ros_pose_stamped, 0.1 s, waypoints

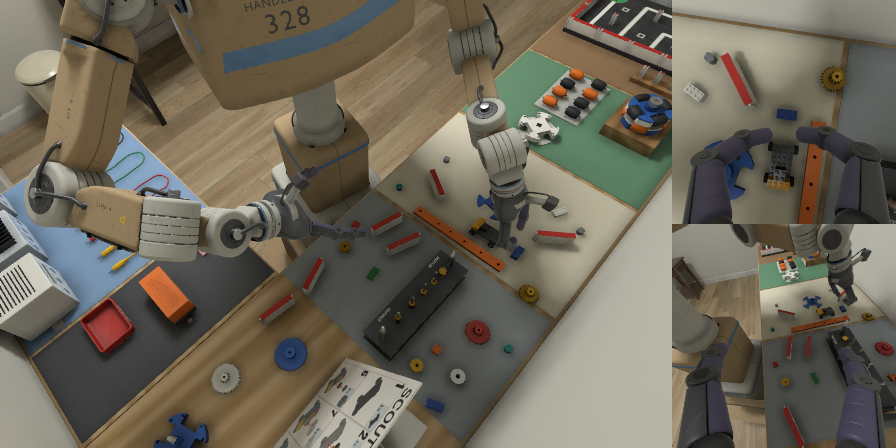R 304 -117 240, -15 82 -55, 98 8 -16, 126, tips 0 -74 146, 0 74 147. L 474 210 57, 34 17 -92, 45 -89 0, 24, tips 0 21 130, 0 -20 131. Base. Camera 698 -287 865, -48 20 -85, 50 86 -8
right_pose: {position: {x: 0.3037, y: -0.1169, z: 0.2396}, orientation: {x: -0.623, y: -0.622, z: -0.268, w: 0.392}}
right_gripper: {position: 0.1261}
right_thumb: {thumb_x: 0.0000, thumb_y: -0.0744, thumb_z: 0.1461}
right_index: {index_x: 0.0000, index_y: 0.0736, index_z: 0.1467}
left_pose: {position: {x: 0.4739, y: 0.2098, z: 0.0572}, orientation: {x: -0.955, y: -0.225, z: -0.190, w: 0.046}}
left_gripper: {position: 0.0236}
left_thumb: {thumb_x: 0.0000, thumb_y: 0.0206, thumb_z: 0.1302}
left_index: {index_x: 0.0000, index_y: -0.0197, index_z: 0.1307}
base: {forward: 0.0000, left: 0.0000, turn_left: 0.000}

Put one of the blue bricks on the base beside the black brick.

right_pose: {position: {x: 0.3036, y: -0.1174, z: 0.2395}, orientation: {x: -0.622, y: -0.622, z: -0.268, w: 0.392}}
left_pose: {position: {x: 0.4894, y: 0.2158, z: 0.0506}, orientation: {x: -0.941, y: -0.240, z: -0.230, w: 0.057}}
left_gripper: {position: 0.0246}
left_thumb: {thumb_x: 0.0000, thumb_y: 0.0214, thumb_z: 0.1309}
left_index: {index_x: 0.0000, index_y: -0.0198, index_z: 0.1302}
base: {forward: 0.0004, left: -0.0003, turn_left: 0.002}
